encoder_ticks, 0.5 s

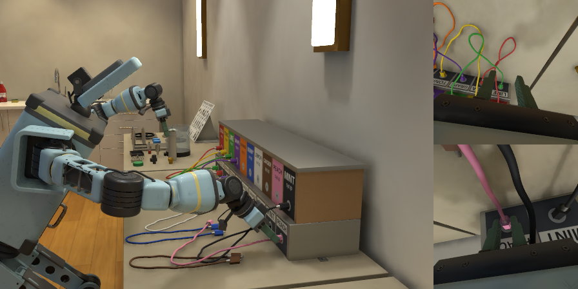R joints 114 57 -89 84 -120 46 -141, 707 -399 53, 68 0 -73, -1 100 -1, 19. L joints 150 82 -94 105 94 -97 24, 476 484 230, 27 0 -96, -1 100 -1, 38. Torso joints 308. Base. Camera 308 -1543 557, 19 96 -19, 98 -20 -1
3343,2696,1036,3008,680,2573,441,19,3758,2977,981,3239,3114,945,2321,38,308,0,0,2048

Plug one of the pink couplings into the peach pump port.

3335,2714,1040,3038,650,2564,469,0,3759,2978,982,3240,3114,945,2321,38,308,0,0,2048
